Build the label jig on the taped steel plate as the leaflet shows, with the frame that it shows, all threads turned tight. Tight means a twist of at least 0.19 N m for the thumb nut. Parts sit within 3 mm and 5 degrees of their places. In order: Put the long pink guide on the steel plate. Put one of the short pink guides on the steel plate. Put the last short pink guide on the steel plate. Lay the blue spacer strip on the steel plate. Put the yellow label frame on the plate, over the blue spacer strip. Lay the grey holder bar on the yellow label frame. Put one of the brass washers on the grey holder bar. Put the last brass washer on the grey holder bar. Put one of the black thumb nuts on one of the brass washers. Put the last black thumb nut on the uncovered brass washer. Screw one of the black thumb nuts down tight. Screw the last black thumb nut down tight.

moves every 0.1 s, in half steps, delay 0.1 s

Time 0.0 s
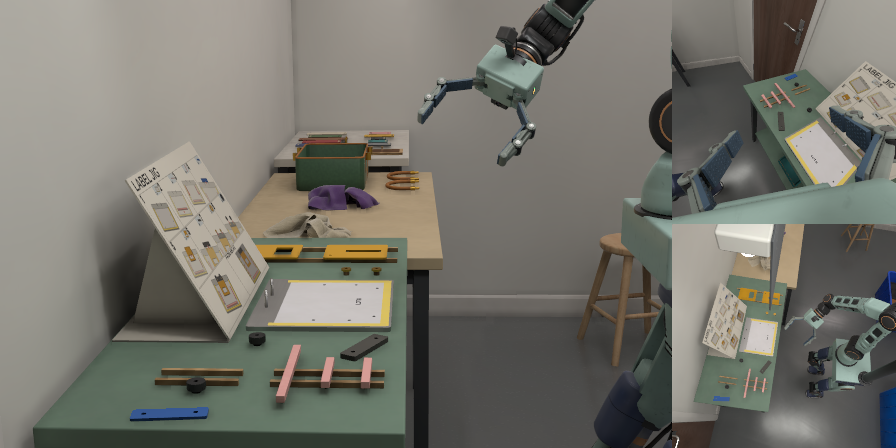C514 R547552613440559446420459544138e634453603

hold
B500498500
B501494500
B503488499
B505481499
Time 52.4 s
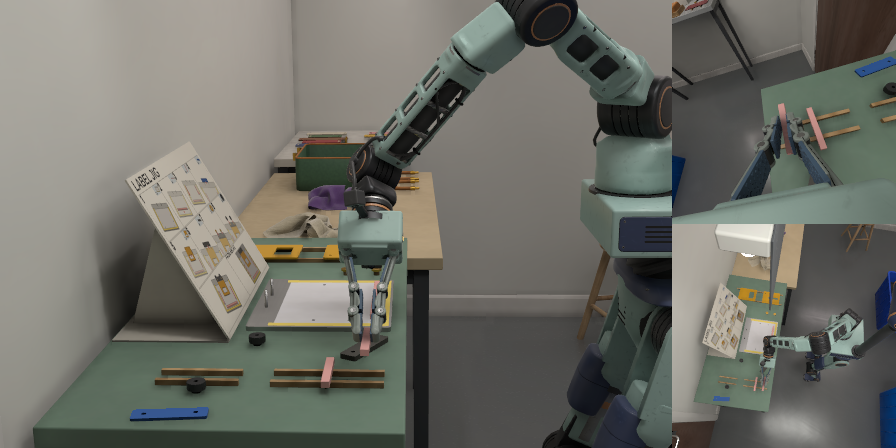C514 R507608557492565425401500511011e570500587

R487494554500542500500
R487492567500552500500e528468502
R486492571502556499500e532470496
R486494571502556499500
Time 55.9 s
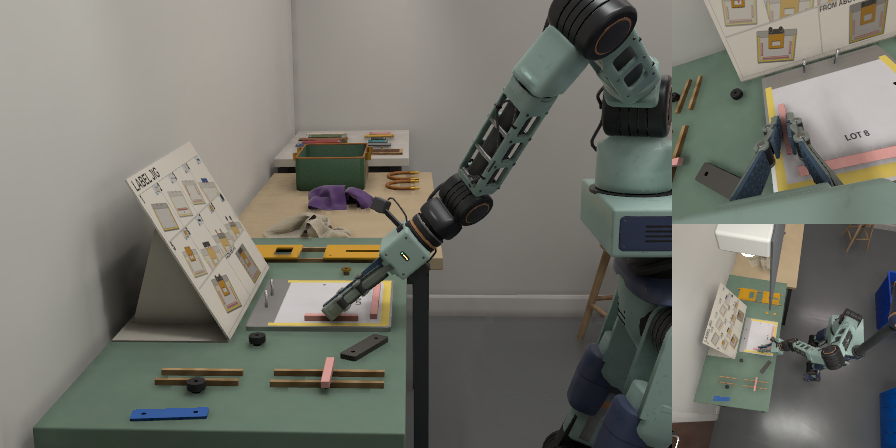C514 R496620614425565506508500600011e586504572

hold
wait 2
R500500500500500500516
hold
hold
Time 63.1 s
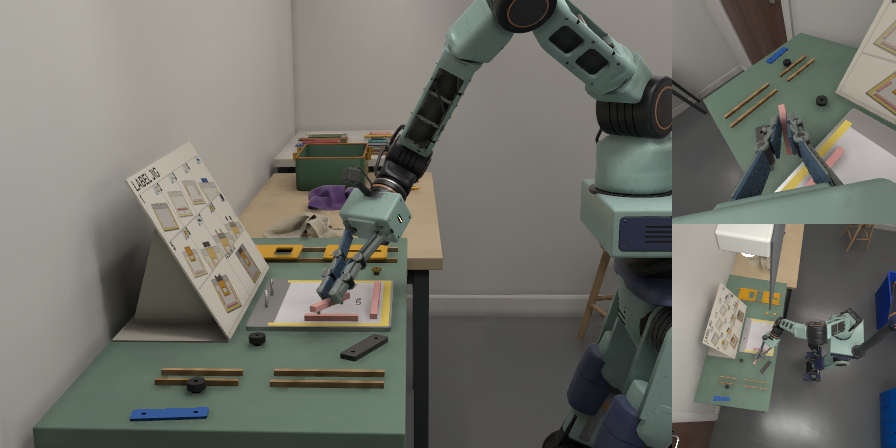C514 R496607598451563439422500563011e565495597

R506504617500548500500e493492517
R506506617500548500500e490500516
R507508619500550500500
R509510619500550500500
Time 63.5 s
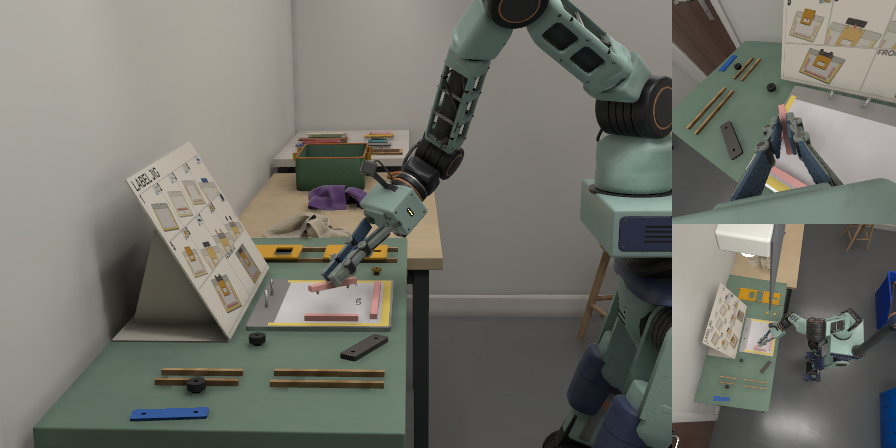C514 R497607623433563461450500587011e564494601

R508512617502550499500
R506514615502548499500
R507516613500548500500
R507518606500544500500
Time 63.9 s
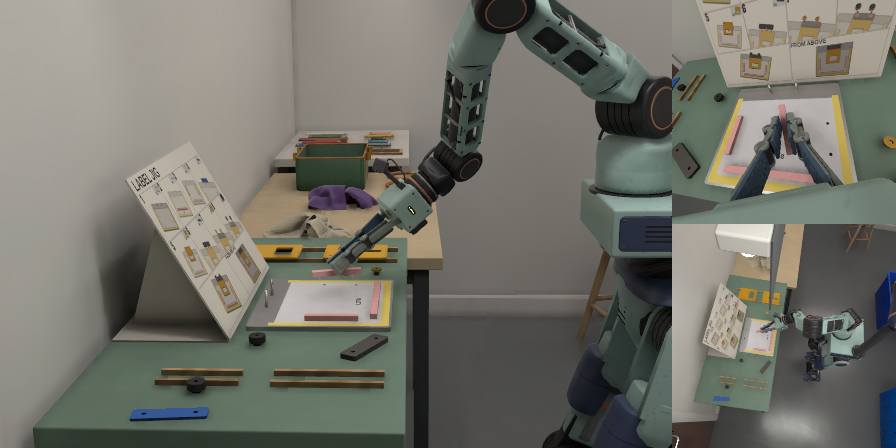C514 R499610649423563488484500599011e560496604

R507524579502534499500
R504528549502522499500
R501526523
R500518506500504500500
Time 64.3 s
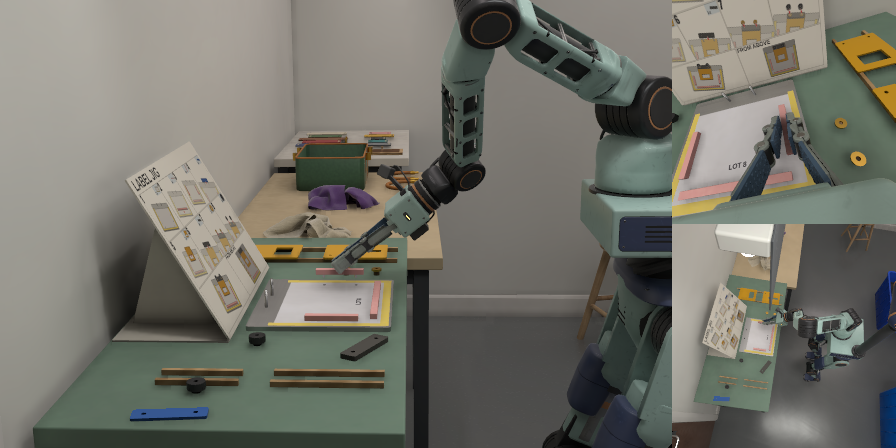C514 R500616664423563505507500600011e555501607

R499508498
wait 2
R500500500
hold
R501502498
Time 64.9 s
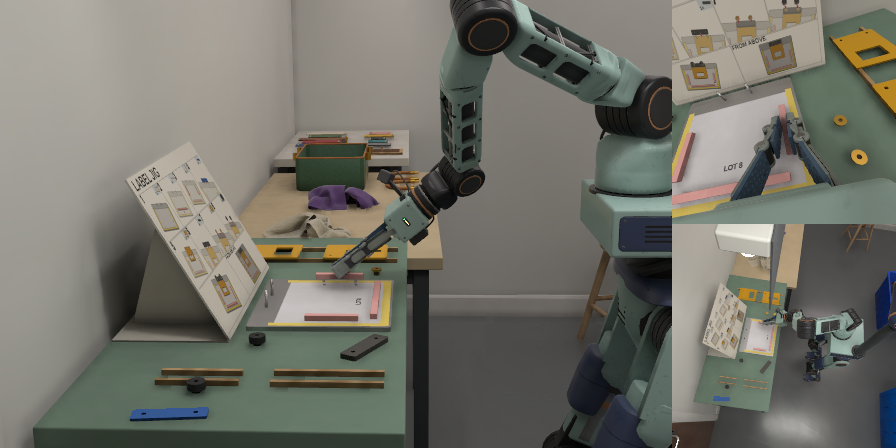C514 R500617664423563506508500600011e554504606

R501506496
R501508498
R500510500
R500510500
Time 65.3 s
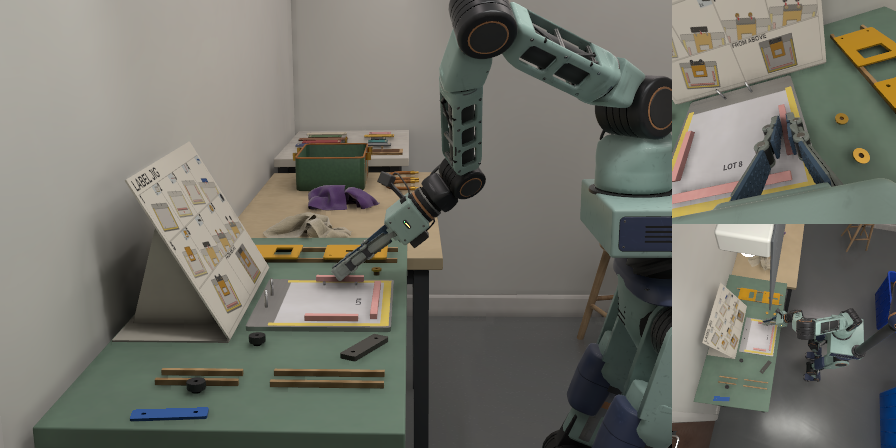C514 R500619664423563506508500600011e554505606

R500510500
R500508500
R500508500
R500506500
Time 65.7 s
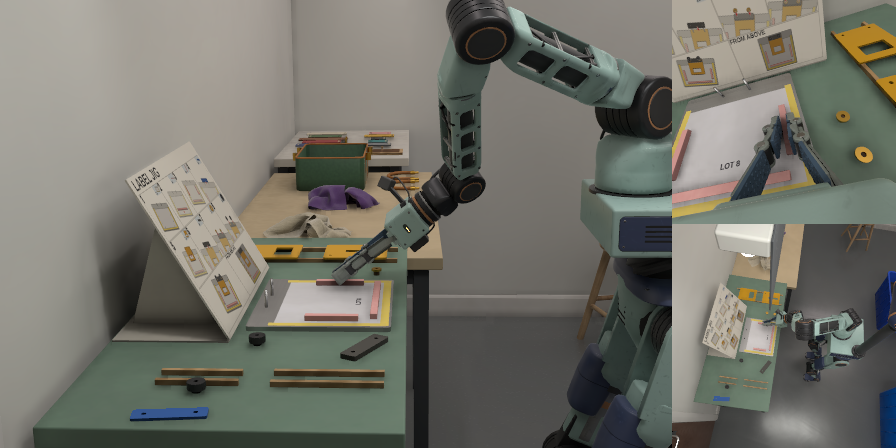C514 R500620664423563506508500600011e553507606

R500500500
hold
hold
hold
hold
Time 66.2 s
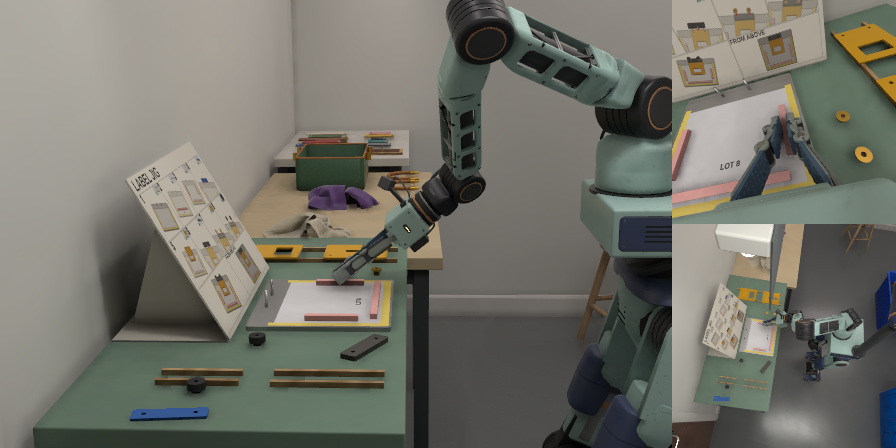C514 R500620664423563506508500600011e553507606

hold
R500500500500500500516
hold
hold
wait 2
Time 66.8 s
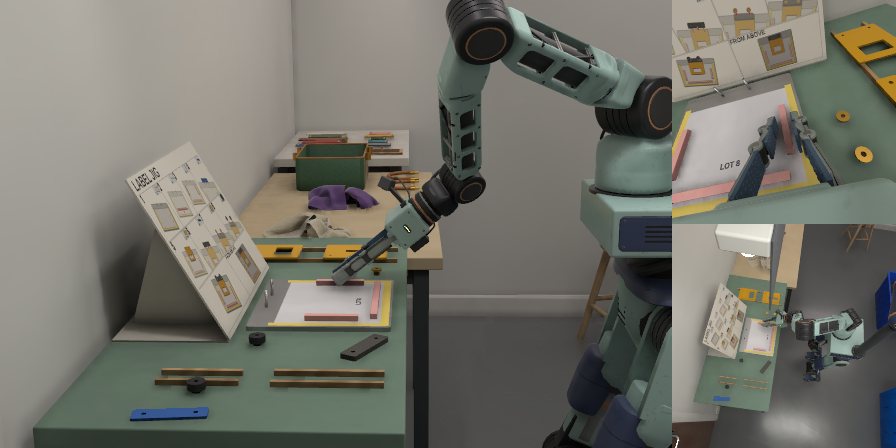C514 R500620664423563506508500600027e552507606

hold
R502492499
R506484498
R507472489
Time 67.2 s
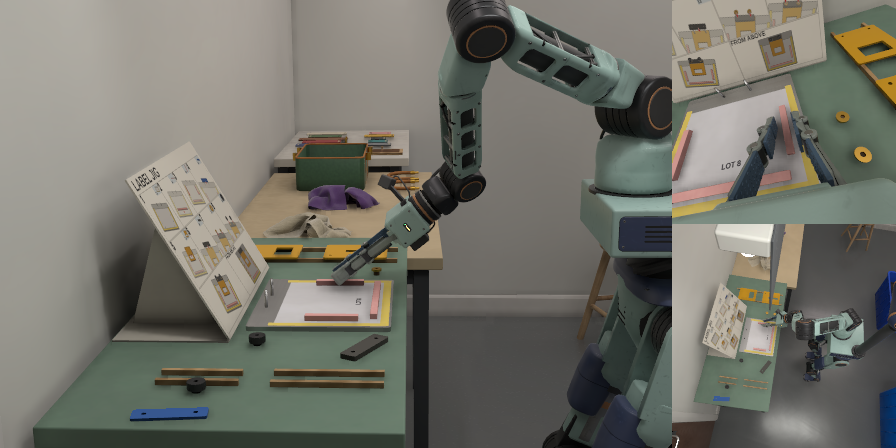C514 R500619664422563506508500600027e553506606

R503464474
R488470445501498502500
R473478418
R461486399501498502500
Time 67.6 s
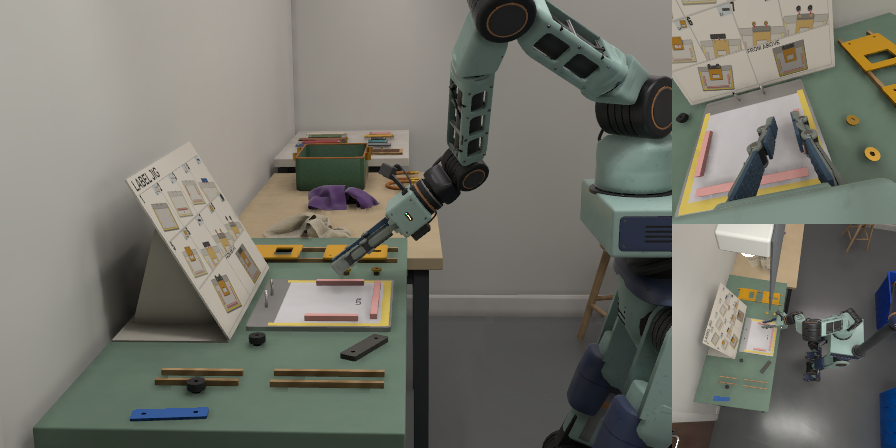C514 R499613655422562505507500600027e559499602

R459490391499496502500
R458494387
R456494390500498500500
R455494386501496502500
